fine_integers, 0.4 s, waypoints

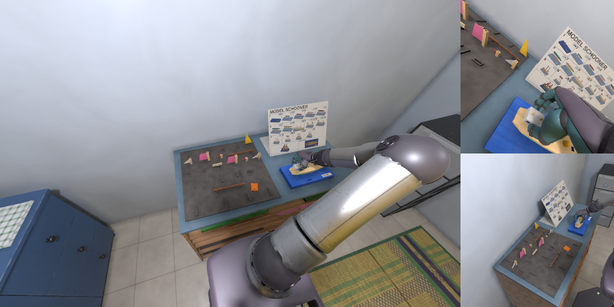R 451 -376 110, 3 0 -100, 100 -1 3, 25, tips 15 27 124, 24 66 125, 7 67 125, -10 42 56, -22 42 51. Base. Head -16 47. Camera 35 129 812, 64 -19 -74, -27 -96 0
45139,-37645,10995,22134,22023,405,2489,1548,2662,12396,2382,6633,12535,660,6669,12514,-998,4209,5632,-2169,4165,5122,0,0,0,-2782,8265

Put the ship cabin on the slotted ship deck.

45096,-37650,10444,22127,21997,370,1046,1624,4334,11918,2252,5755,12237,616,5805,12222,-1045,4161,5683,-2104,4080,5184,0,-3,0,-2778,8266
